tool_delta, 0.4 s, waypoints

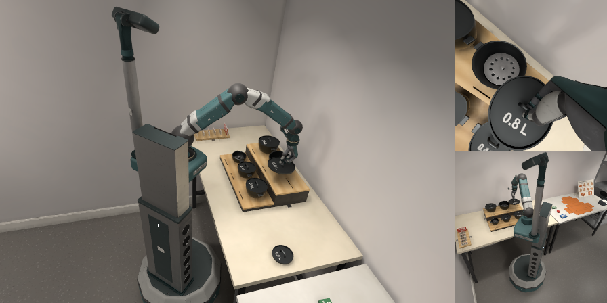R 368 919 1245, -55 83 -10, 82 56 15, 0, tips 15 40 124, 16 56 126, 6 45 62. Base. Camera 1151, 4 57 82, 100 -7 0

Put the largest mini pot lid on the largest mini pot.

R595534483499500500500t501511496i502485495m500500500 B500500501
